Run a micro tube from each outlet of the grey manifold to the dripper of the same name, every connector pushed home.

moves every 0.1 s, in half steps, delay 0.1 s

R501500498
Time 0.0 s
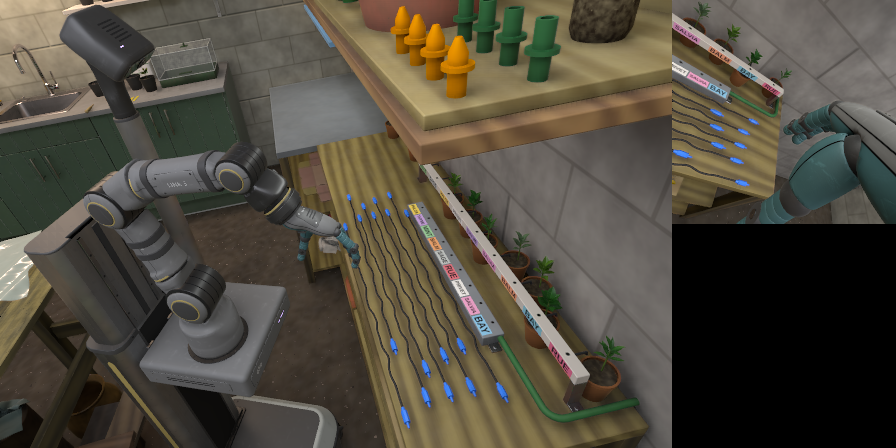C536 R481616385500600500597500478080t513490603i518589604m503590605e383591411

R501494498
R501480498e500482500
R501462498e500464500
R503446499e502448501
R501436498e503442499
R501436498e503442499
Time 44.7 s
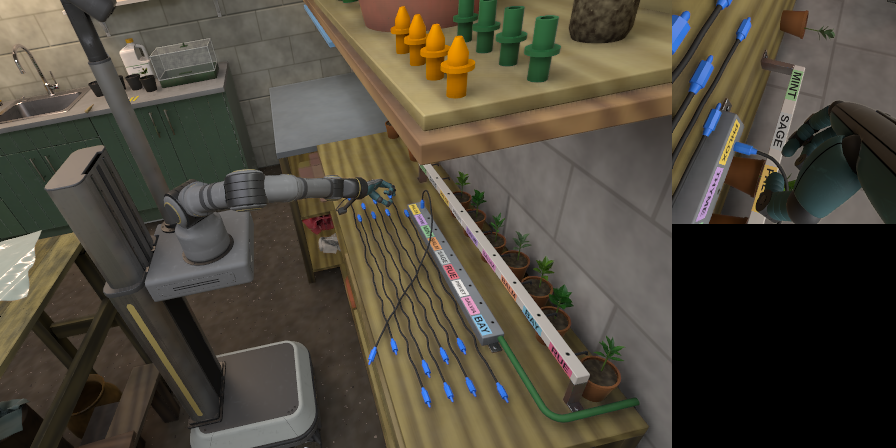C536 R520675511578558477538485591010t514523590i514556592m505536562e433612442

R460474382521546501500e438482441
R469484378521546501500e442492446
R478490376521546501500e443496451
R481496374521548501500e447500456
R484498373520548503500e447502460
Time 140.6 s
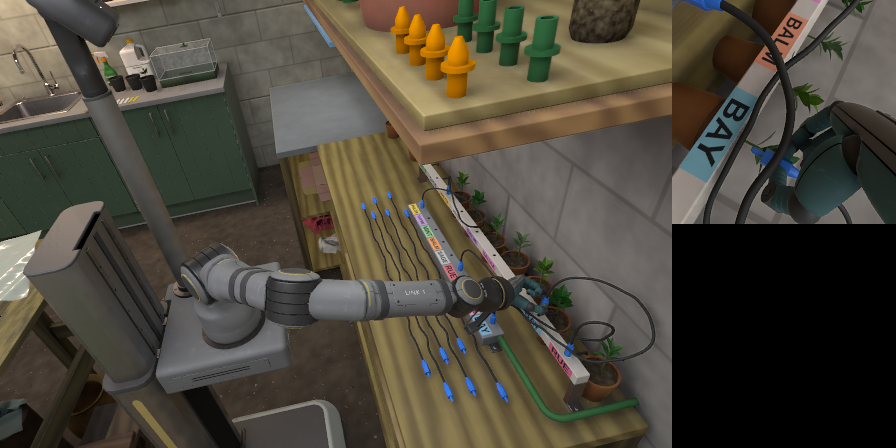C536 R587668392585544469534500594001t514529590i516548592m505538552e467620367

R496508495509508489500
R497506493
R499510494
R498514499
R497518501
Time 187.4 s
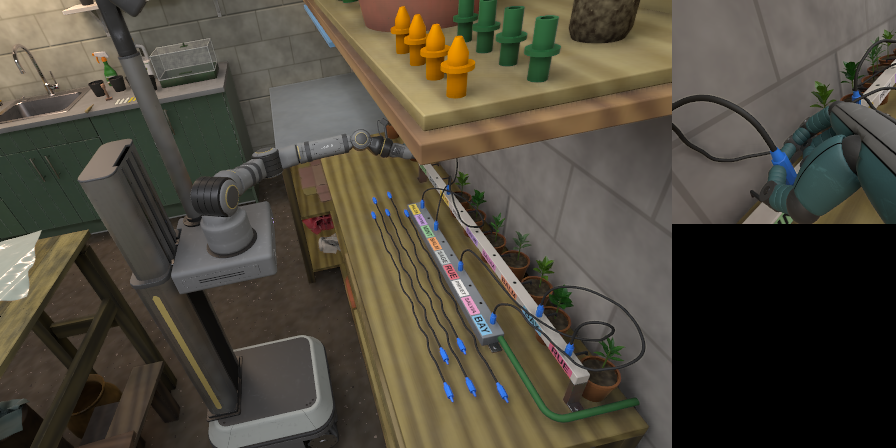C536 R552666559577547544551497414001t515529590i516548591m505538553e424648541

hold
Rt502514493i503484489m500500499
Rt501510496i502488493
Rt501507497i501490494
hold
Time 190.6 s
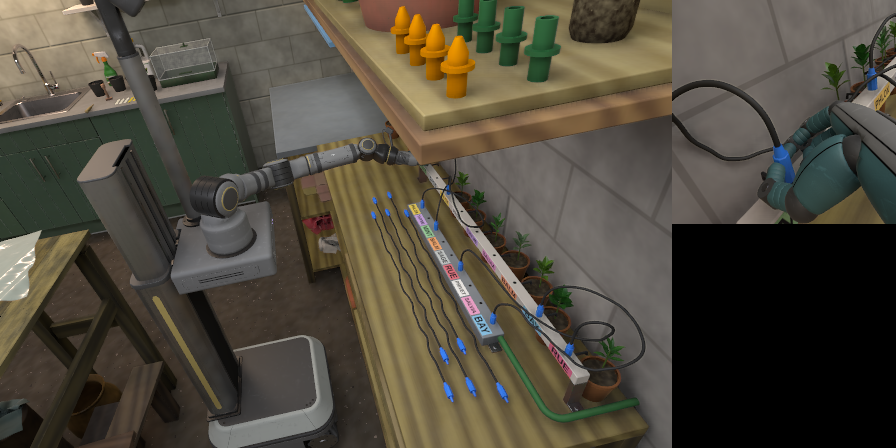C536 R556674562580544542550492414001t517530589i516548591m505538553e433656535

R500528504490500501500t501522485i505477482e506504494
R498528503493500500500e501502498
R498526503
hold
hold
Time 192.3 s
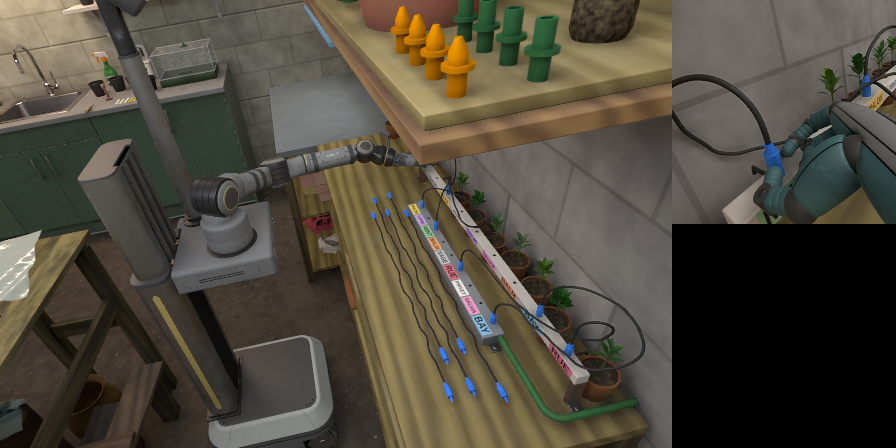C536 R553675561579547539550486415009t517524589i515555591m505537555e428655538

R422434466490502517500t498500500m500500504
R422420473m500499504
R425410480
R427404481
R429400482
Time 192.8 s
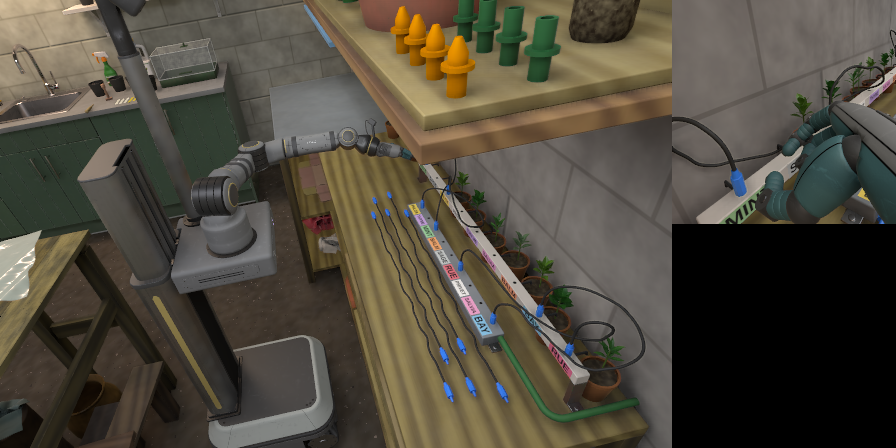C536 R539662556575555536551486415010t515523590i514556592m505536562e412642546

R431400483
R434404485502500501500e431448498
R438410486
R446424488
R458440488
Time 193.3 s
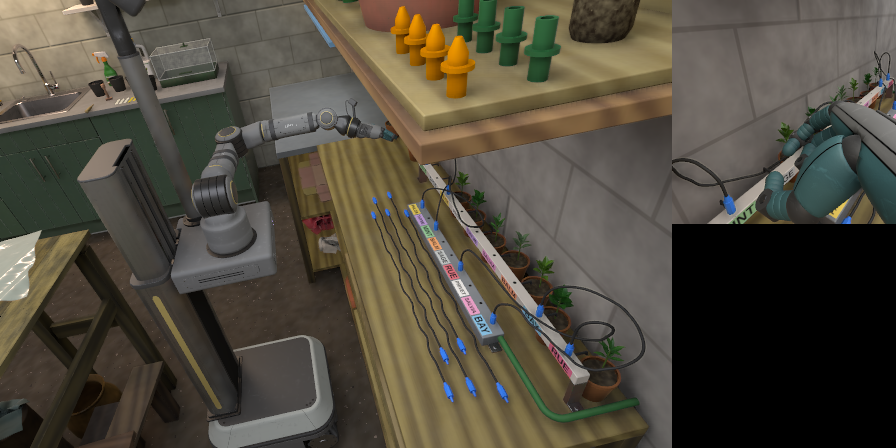C536 R525642553575555536551486415010t515523590i514556592m505536562e398629547

R474460493
hold
R497492498
hold
hold
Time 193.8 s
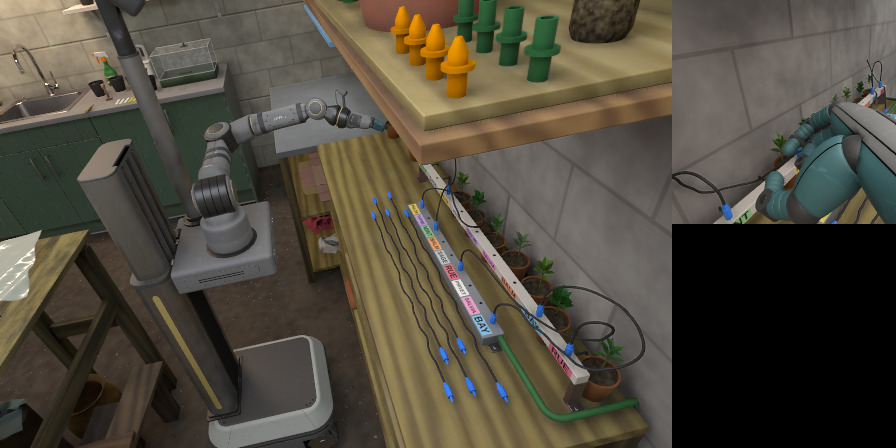C536 R519634552575555536551486415010t515523590i514556592m505536562e393625546

hold
hold
hold
R503500499
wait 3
B500499500
B500491500
R502500497 B499476500
B498461500
B497451500
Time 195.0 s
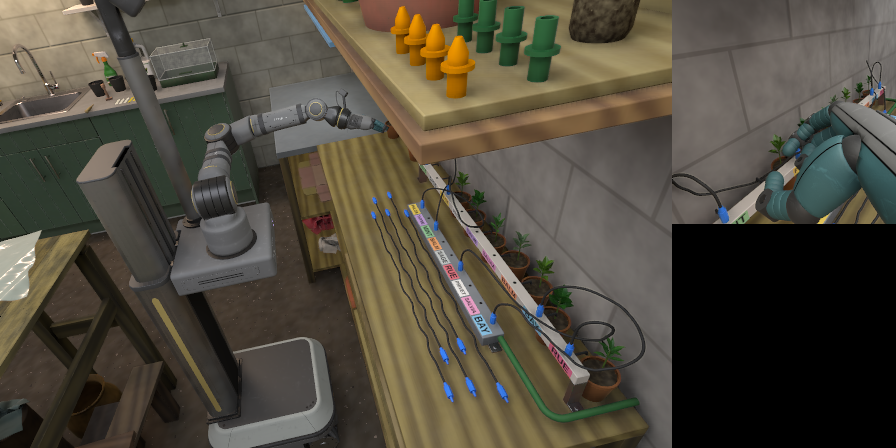C536 R520635549575555536551486415010t515523590i514556592m505536562e393625542

B497448500
B497451500
B497460500
B498475500
hold
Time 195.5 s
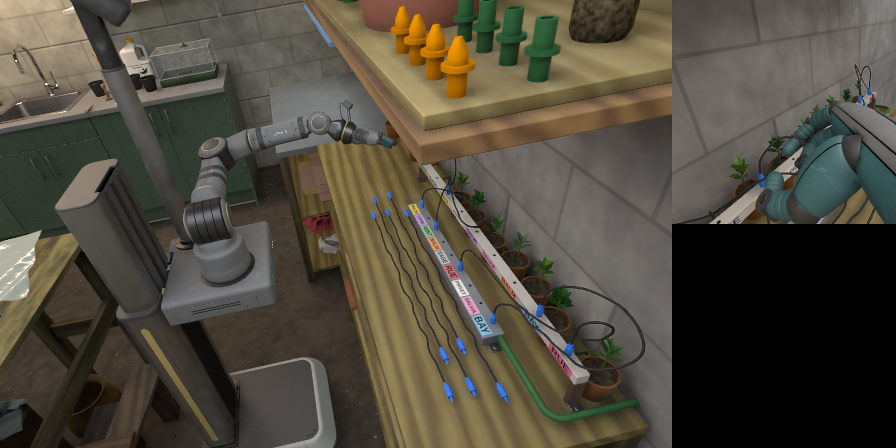C536 R523634522575555536551487415010t515523590i514556592m505536562e396626516

hold
hold
hold
hold
hold
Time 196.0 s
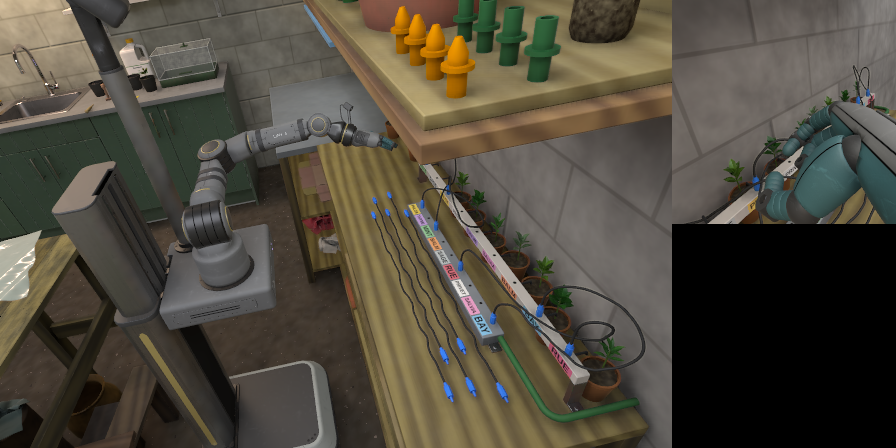C536 R523635521575555536551486415010t515523590i514556592m505536562e396626514

hold
R502500497
R506498490497502501500
R517498475491504499500
R534496455483506497500e528492501
R553496429473508495500e542488500
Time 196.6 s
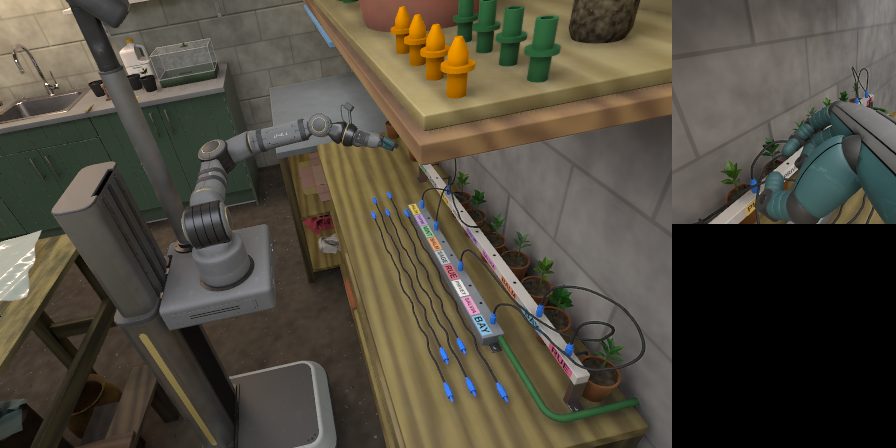C536 R524634519575556535550485415010t515523590i514556592m505536562e397626514

R569494406463510496500e560478497
R581492383453512497500e576480495
R591490363443512500500e592476488
R599490347437508503500e601474480
R603492333432506508500e613470469
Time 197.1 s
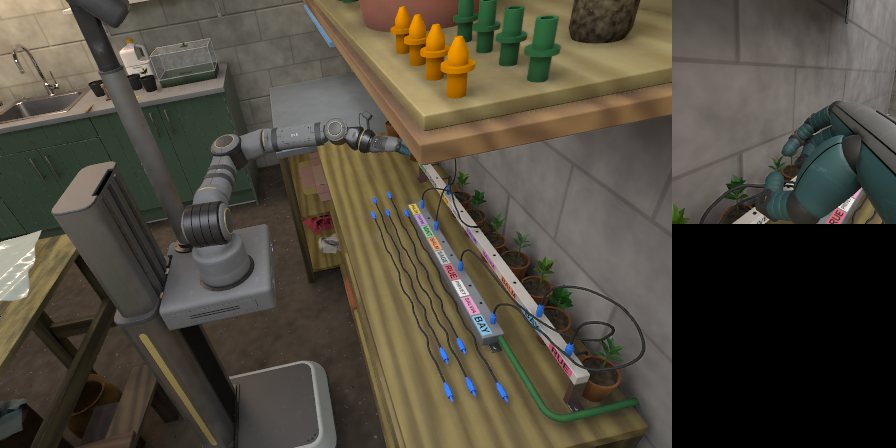C536 R537633500578561514544462419010t515523590i514556592m505536562e409622513

R603496321428500514500e618470457
R599502312426496521500e622468443
R592510305427490528500e622464427
R580518301431484535500
R565526298434480542500
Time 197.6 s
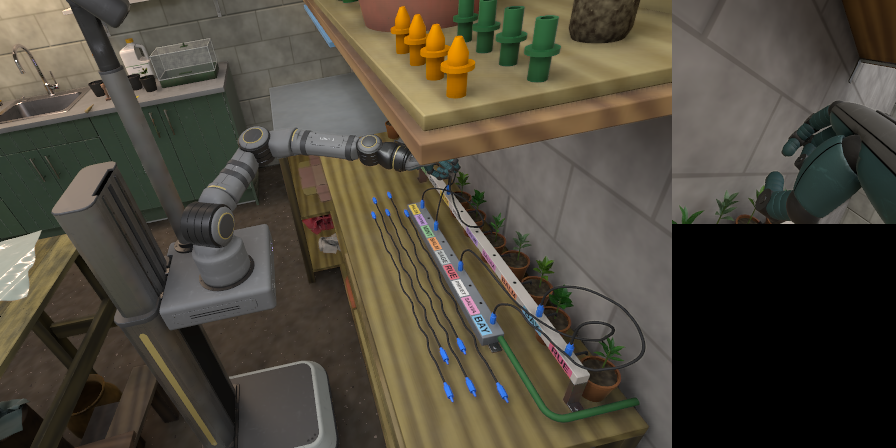C536 R556633464571568481550433445010t515523590i514556592m505536562e433616504

R546532296440476548500e598462391
R524538296444474553500e585462381
R501542299452472555500e570460374
R479544304460472558500e555462372
R459540311466474559500
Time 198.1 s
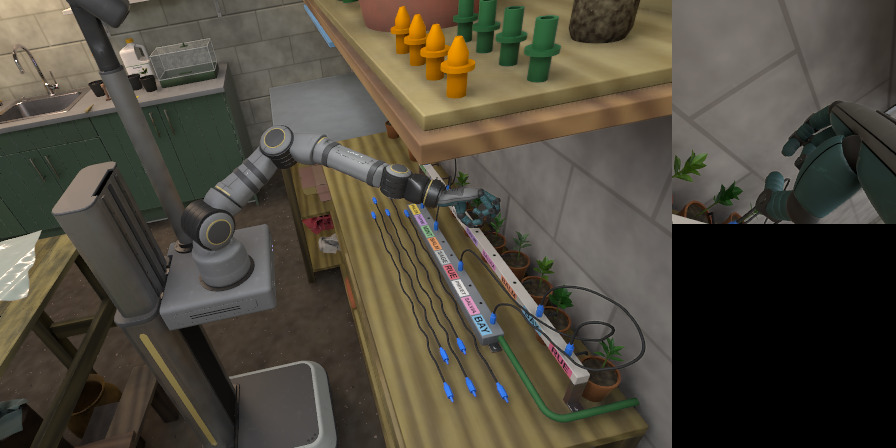C536 R564640423552576461577439483010t515523590i514556592m505536562e452608482

R439536320472476558500e528466379
R423532331477478556500e514468386
R413526348482482552500e504470397
R409520365485484547500e497474409
R411514382488488542500e492478422
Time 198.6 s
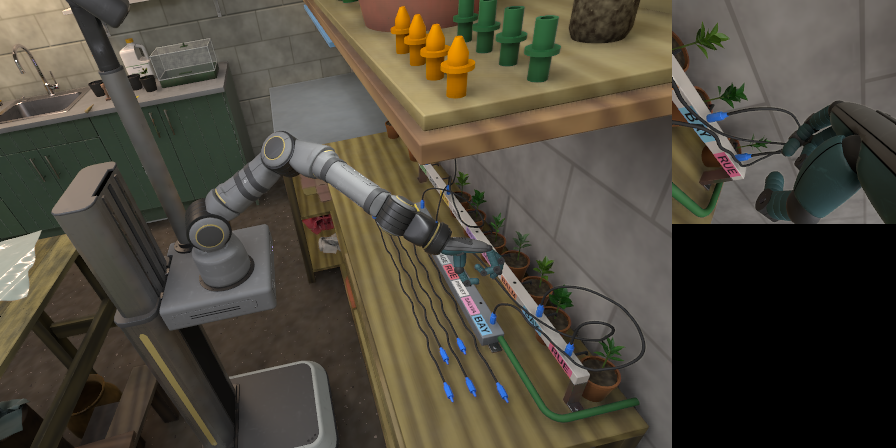C536 R551648388528583452596472507010t515523590i514556592m505536562e457601458

R419510403491492537500e490484435
R430506422493494531500e491488450
R447502444495496523500e491492464
R465502465
hold
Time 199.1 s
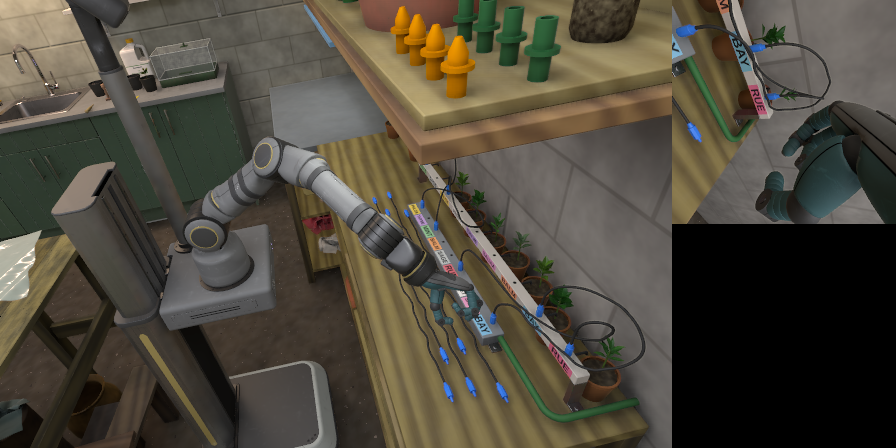C536 R535650368510585448599497514010t515523590i514556592m505536562e455598446

hold
R498498499499500502500
hold
hold
hold
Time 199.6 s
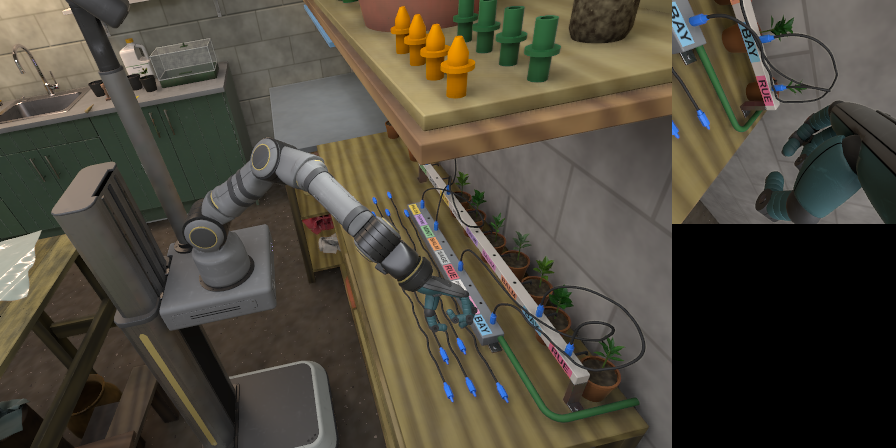C536 R533650366508585448599500515010t515523590i514556592m505536562e455598444

hold
hold
R499500502
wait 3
R500524500
R500550500
R500582500
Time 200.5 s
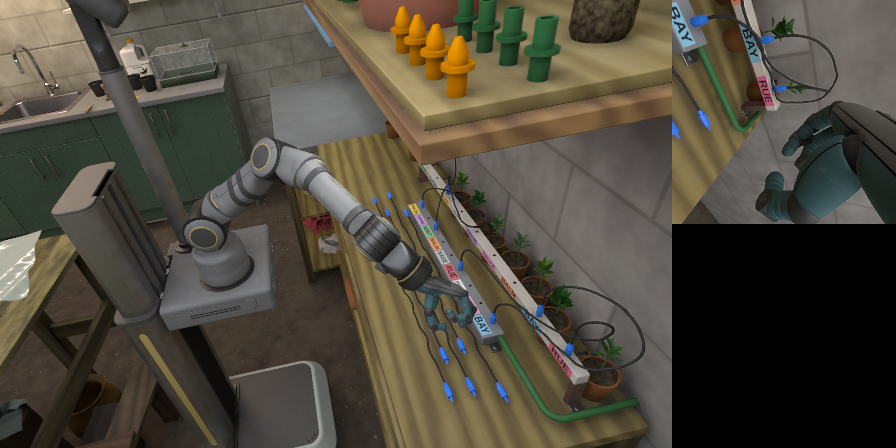C536 R533650367508585448599500515010t515523590i514556592m505536562e455598445

R502602501
R500616500
R500622500
R497620501
R498614499
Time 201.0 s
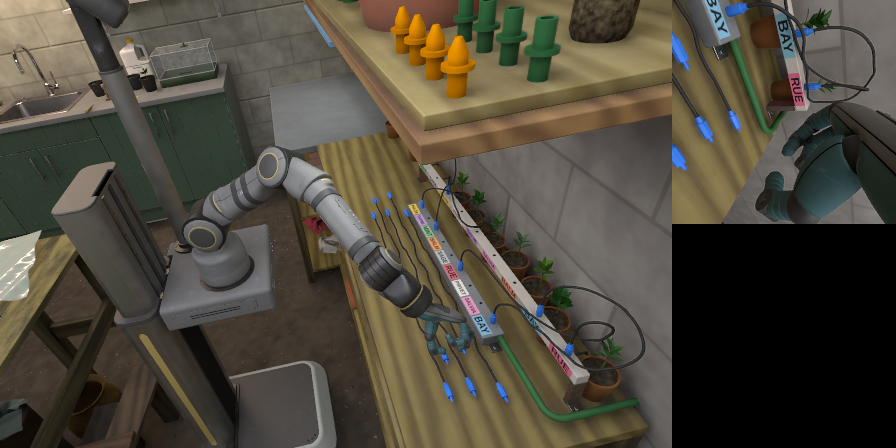C536 R533670367508585448599500515010t515523590i514556592m505536562e458602442

R498596499
R500578500
R500550500
hold
hold
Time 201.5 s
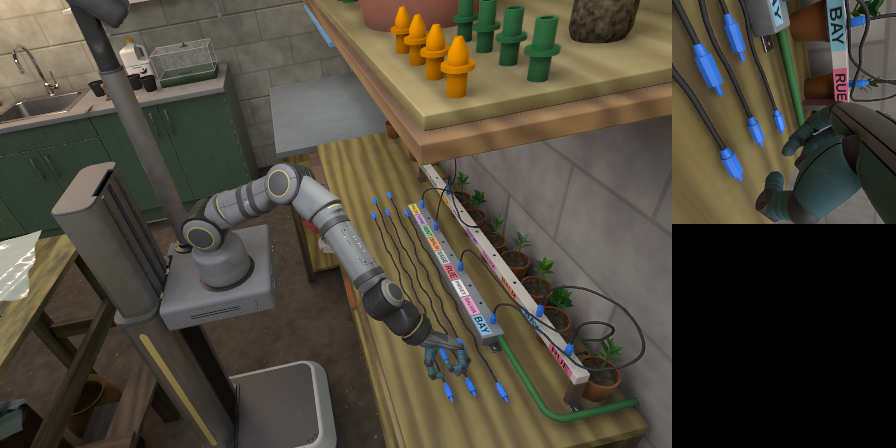C536 R533689367507585447599500514010t515523590i514556592m505536562e461609438

hold
hold
R498526499501498498500
R498550499501496498500
R498562499500496500500
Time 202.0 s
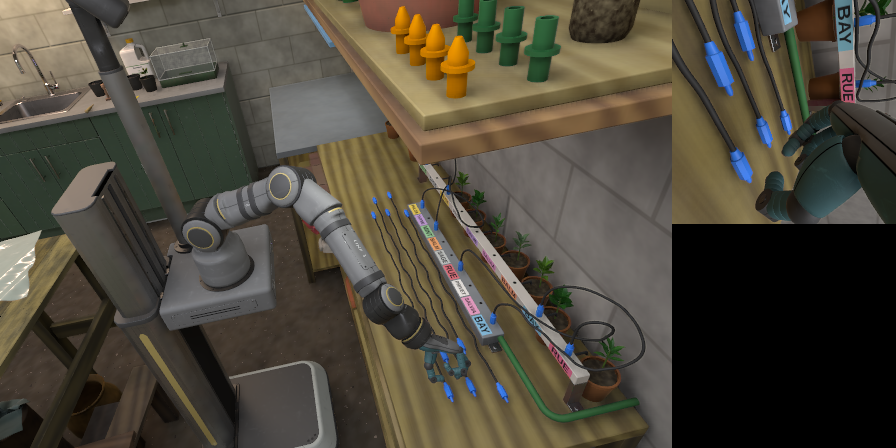C536 R533692367508585448599500515010t515523590i514556592m505536562e461610438

R500556500
R500538500500498500500
hold
hold
hold
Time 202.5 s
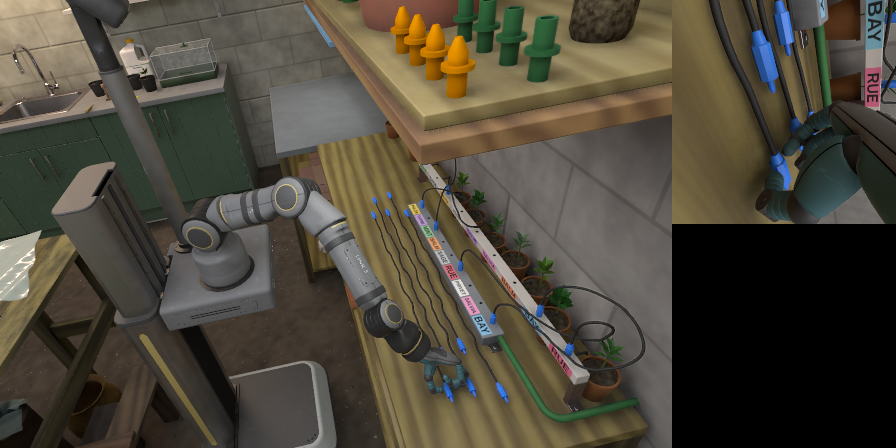C536 R533700366509585448599500517010t515523590i514556592m505536562e463616436

hold
R498500499497500501500t500502500i500497500
Rt500505500i501495500
Ri501495500
Ri501495500
Ri500495500
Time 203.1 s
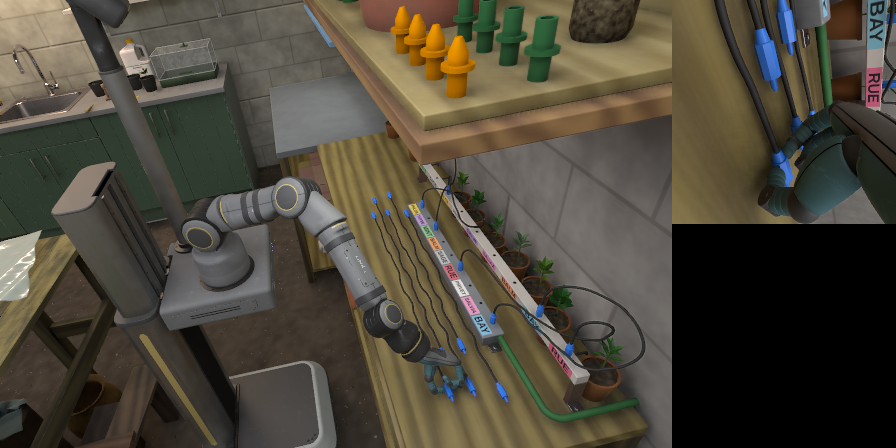C536 R532701366509584447599500517004t515527590i515552592m505536562e463616436

Rt500500499i500497498
Rt501508496i502490494m500500498
R501498498t502515491i503485489m500500497
R500482500504502498500t502517490i503484489
R502466501508506495500t502519489i503482488m500500497
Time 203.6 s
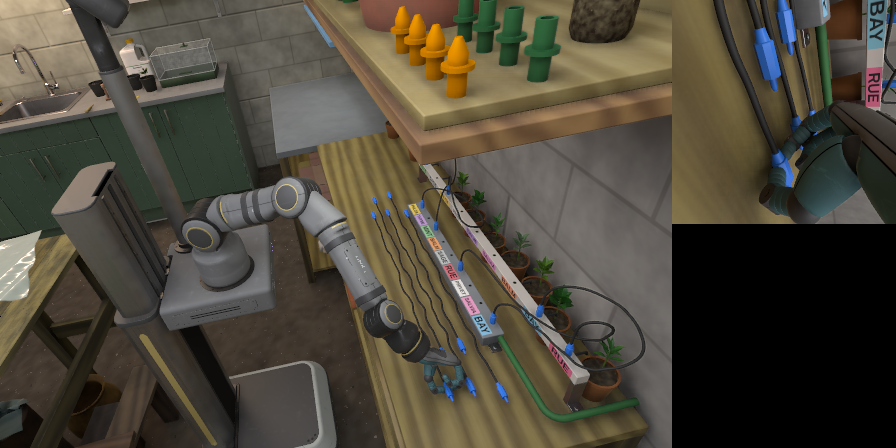C536 R532700366509584447599500517002t515528590i516549591m505536560e463616436

R504450505518512490500t502517491i502483490m500500497
R505446510529518487500t502512495i502487493
R509446520537520483500t502508497i501491495m500500497
R513450529540522480500
R516456535540524480500i502491495m500500497
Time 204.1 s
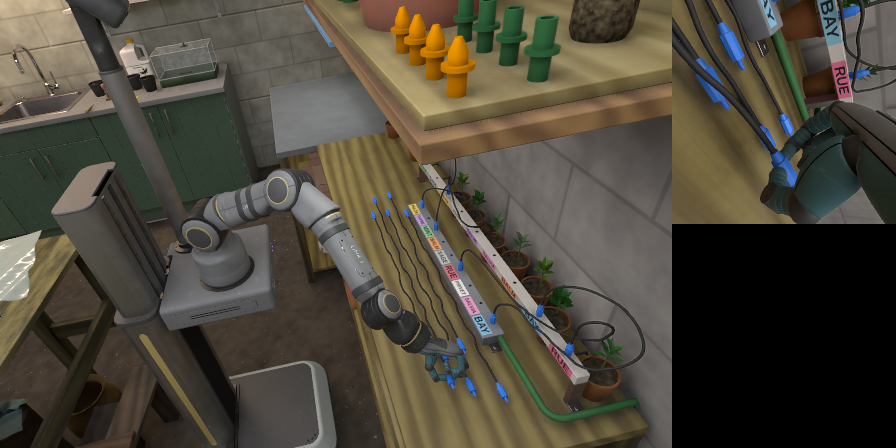C536 R534691369512591460599490506001t515528590i515549592m505536556e460610435

R518462539542524481500
R519466542542524481500
R519470545542524481500m500501499
R520474548541524478500
R522476549541524478500e492484509
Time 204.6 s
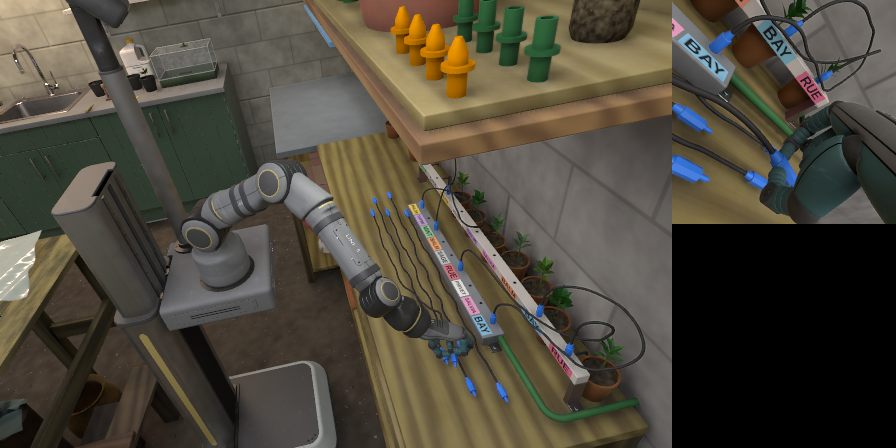C536 R538684377520597484596477485002t515528590i516549592m505537553e457604435

R522480549541524478500
R522480549540524480500t501510495i501490494
R522484549542524481500
R521484550540524480500
R521488550540524480500
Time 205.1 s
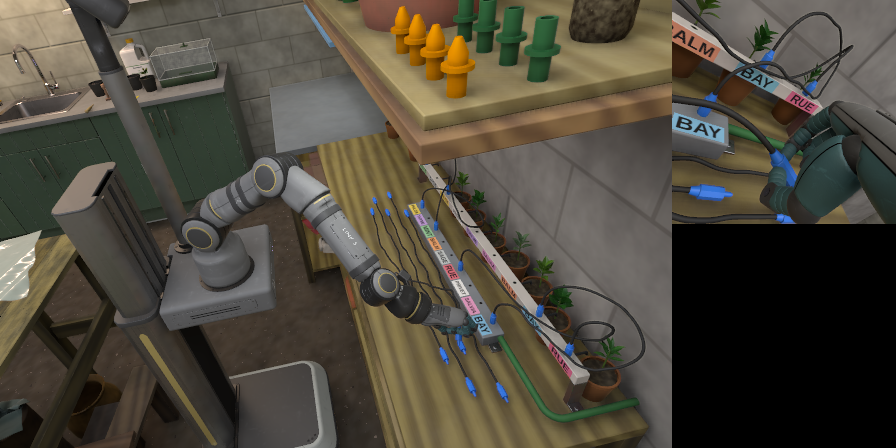C536 R543680388534594507588471462002t515528590i515549592m505537553e456601437

R520492552540524480500t502510495
R522496551540522480500
R521498553541522478500
R522504551543524480500
R524508552542524481500
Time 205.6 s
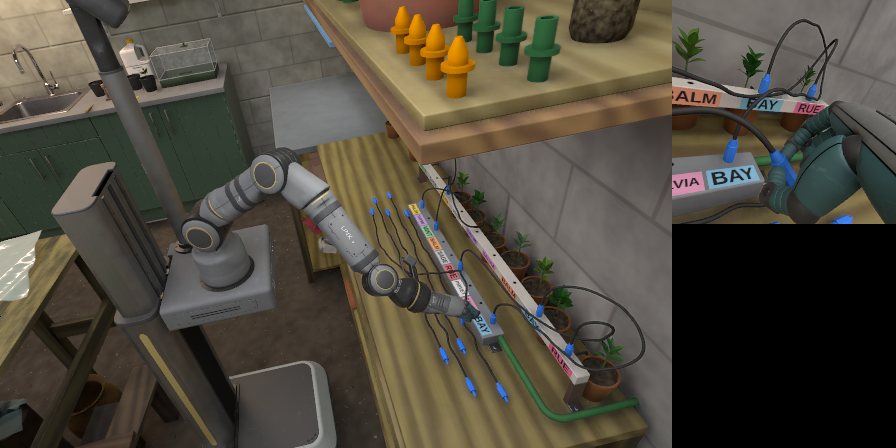C536 R547679399549583525576473441002t515528590i515549592m505537553e455600438

R526510549540524480500
R528512550540524480500
R530514547540524480500
R533516546540524480500
R537516544540524480500
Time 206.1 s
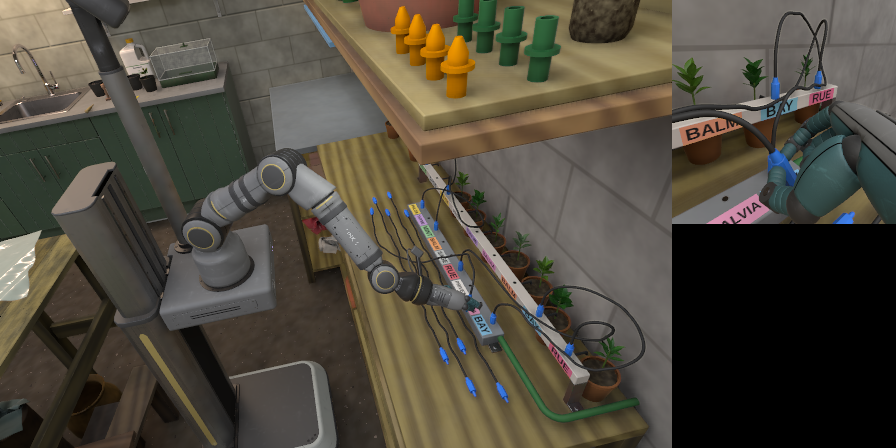C536 R554680409565566537561483423002t515528590i515549592m505537553e457602441

R538518542540524480500e523536524
R541518540538522481500
R539518536534520483500
R528512527
R515506514513508494500
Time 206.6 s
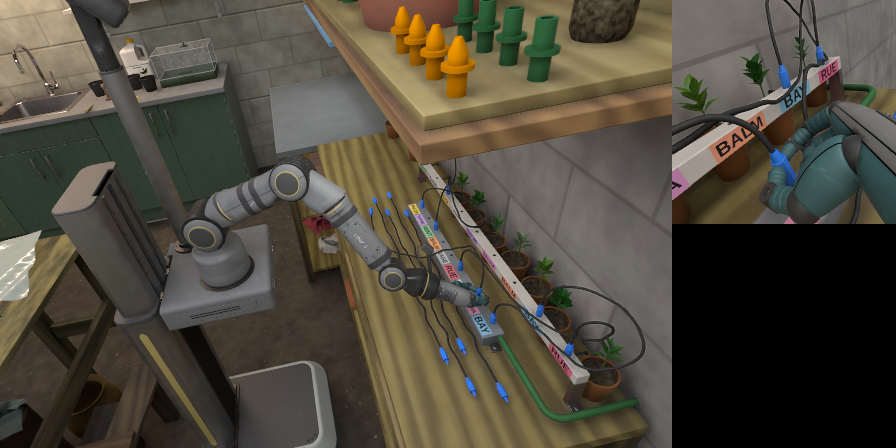C536 R562683417579547541547498412002t515528590i515549592m505537553e462609445

hold
hold
R500500500500500500500
hold
hold
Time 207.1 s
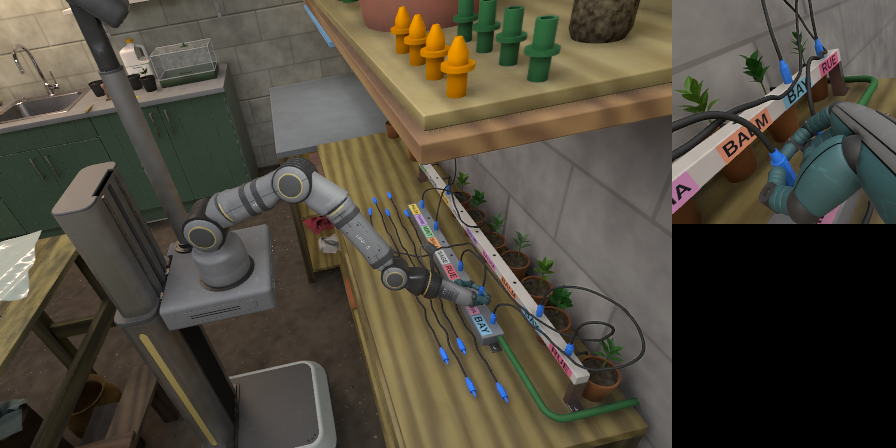C536 R563684418580544540545500411002t515528590i515549592m505537553e463611446

hold
hold
R504508500500498496500
R508516502500498493500
R508520502500498493500
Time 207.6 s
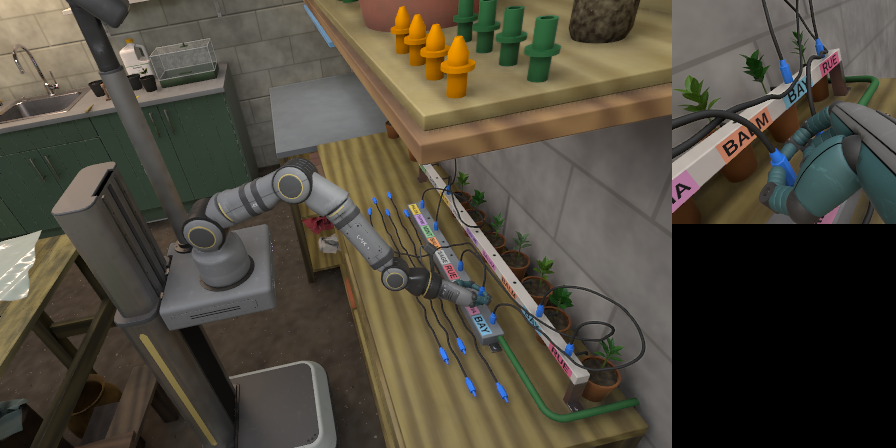C536 R564685418581543541545499411002t515528590i515549592m505537553e463611446

R503518502
R500516500
R498516499
R497518498
R497520498
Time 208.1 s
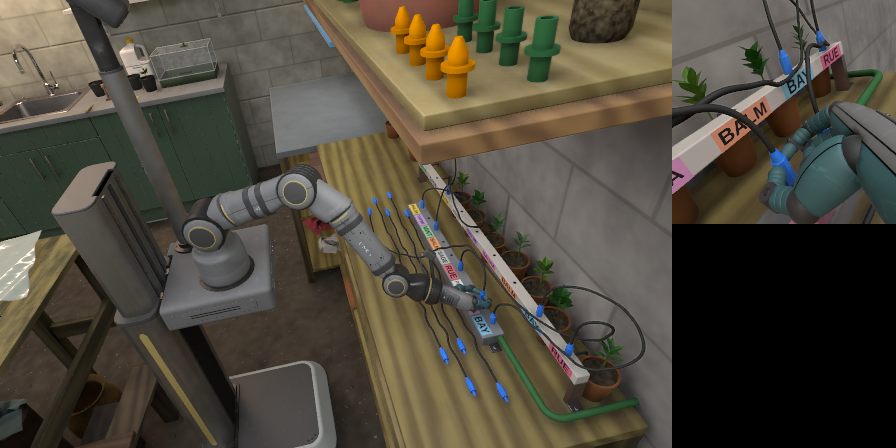C536 R564688419581541541546498411002t515528590i515549592m505537553e464615445

R497520498t500511495i502489493
Rt500513494i503487492m500501500
Rt500515492i502485490
R499508497t500517491i501484490
Rt501519489i504482487
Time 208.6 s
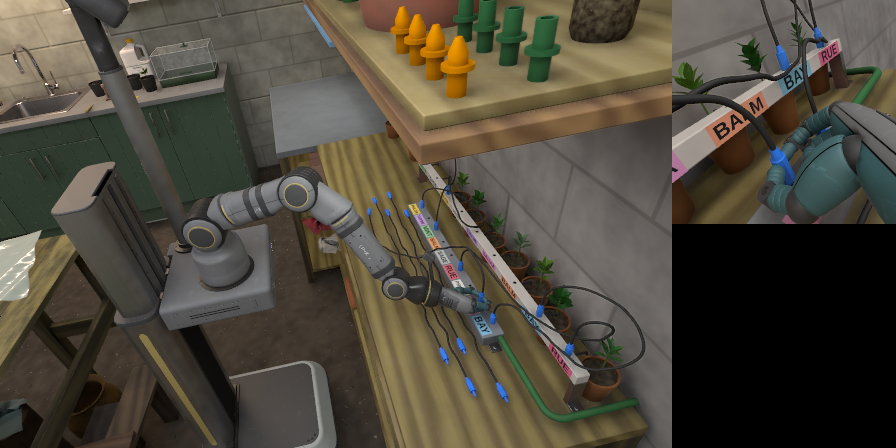C536 R564690418582540541546498411002t516528590i516548591m505538553e465617445

hold
hold
R499512502496500502500t501523485i505479483
R498516503490500505500i505478483
R497520505485500505500
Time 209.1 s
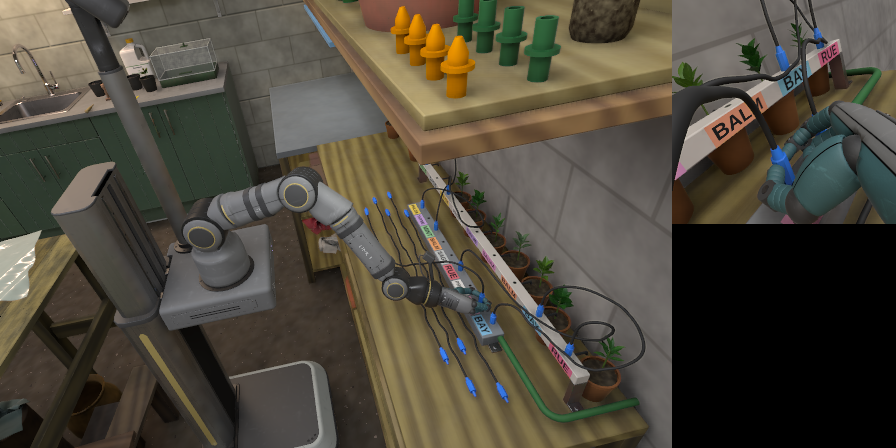C536 R564690418582541541546497411002t517528590i515549591m505538553e465617445

R497522505484500507500i505478482
R498526503487500506500
R496528502
R496530502495500504500
R496530502
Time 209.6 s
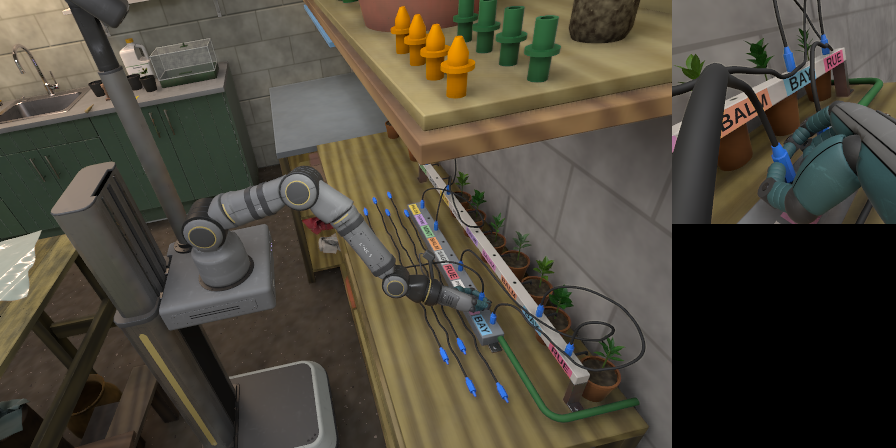C536 R564691419581546537546490412001t517530589i516549591m505538553e465618448

R494530501499502502500
hold
hold
R497522501
hold
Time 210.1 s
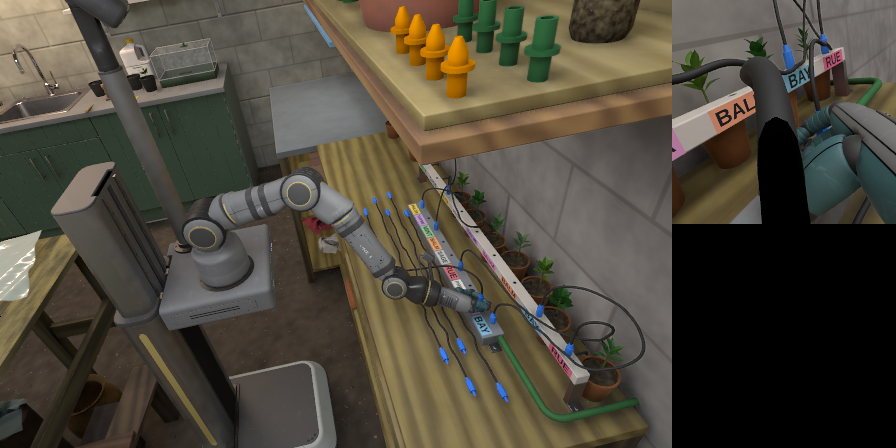C536 R564692419581546536546488412001t518530588i516549591m505538553e466619448

hold
R497512498t500519488i504479485
R496504495t500509496i502489495
Rt500499500i500499500
R498502496i499501500
R497500498t498499499i496501499
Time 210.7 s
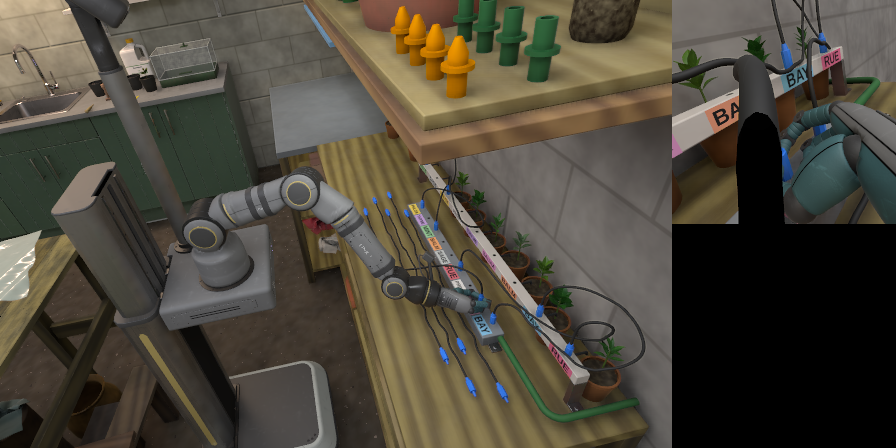C536 R563692418581547536546489412002t519529589i520549592m505538553e465618448

R490502494t499499500i499501499
R478496486t499497500i499503499
R463488480499500502500t498495501i498505499m500499504
R444470473494500510500t497496501i498504500m500498506
R429450470491498518500m500499506e465418504
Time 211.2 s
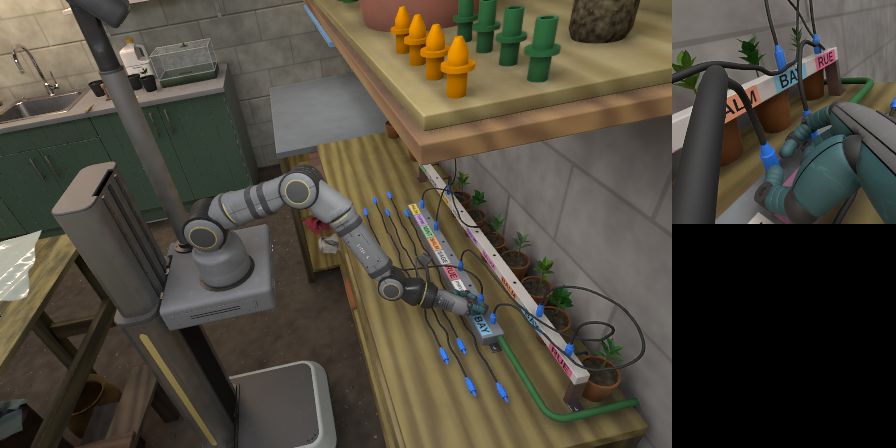C536 R560692417581547536546489412007t517525589i516553591m505538554e465616448

R426420483488492519500m500500505
R433398499491484515500t499500501m500500504
R439380512491478511500
R440372517492476509500
R441368520493474507500
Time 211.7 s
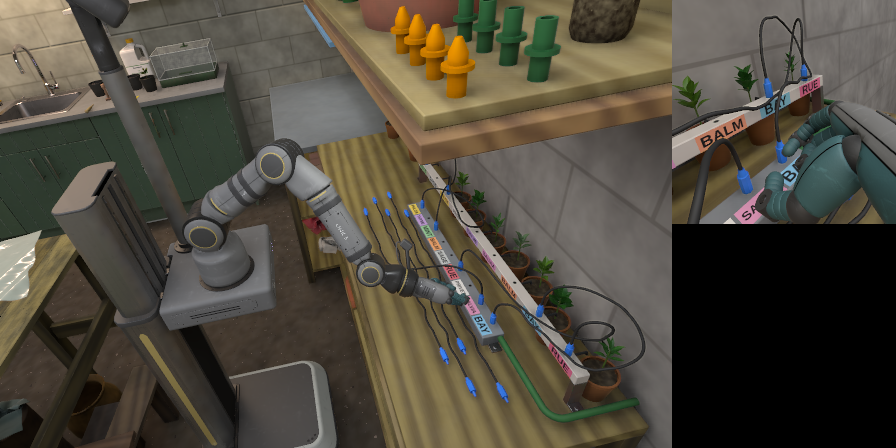C536 R547676415573557538552489416010t515523590i514556591m505536562e454597447

R441368523493474507500
R442370530491474506500
R442376542491474506500
R441390562491474506500
R443410578491474506500
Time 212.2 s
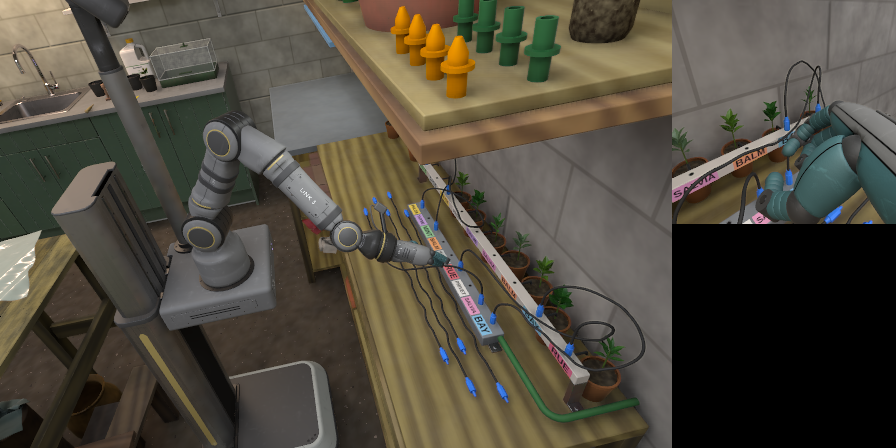C536 R535651420563563546567487426010t514523591i514556591m505536562e432579445

R459440564494480506500
hold
hold
R500496504
hold
